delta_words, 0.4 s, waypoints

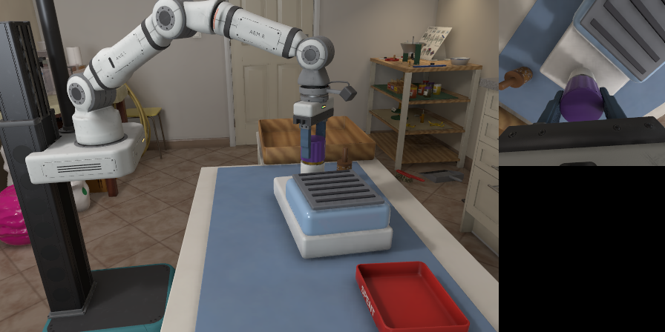R 142 301 863, 0 100 0, -62 0 -79, 57. Base. Camera 444, -1 37 93, 100 4 0

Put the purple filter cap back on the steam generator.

R right 1 down 4 away 4 tipaway 0 close 13
